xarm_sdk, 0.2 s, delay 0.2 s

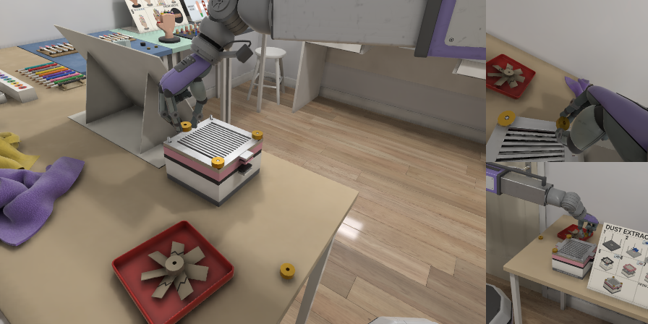R 763 109 919, -2 0 -100, 51 86 -1, 17, tips 16 29 122, 23 62 123, 6 60 122, -7 29 64, -17 31 57. Base. Camera 391 517 1216, 40 -71 -58, -85 -52 5
arm.set_servo_cartesian([763.1, 109.5, 919.3, -179.4, -0.7, 149.6])
arm.set_gripper_position(155)
arm.move_thumb(15.6, 28.9, 122.0)
arm.move_index(22.9, 61.8, 122.7)
arm.move_middle(6.3, 60.1, 122.4)
arm.move_ring(-7.5, 28.6, 64.1)
arm.move_little(-16.9, 30.9, 56.7)
base.move(0.0, 0.0, 0.0)

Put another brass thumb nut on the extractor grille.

arm.set_servo_cartesian([807.4, 113.9, 914.5, -179.8, -0.1, 141.5])
arm.set_gripper_position(18)
arm.move_thumb(17.2, 49.5, 114.9)
arm.move_index(21.4, 51.2, 119.8)
arm.move_middle(5.7, 49.5, 117.5)
arm.move_ring(-7.7, 28.9, 62.8)
arm.move_little(-16.5, 30.9, 57.4)
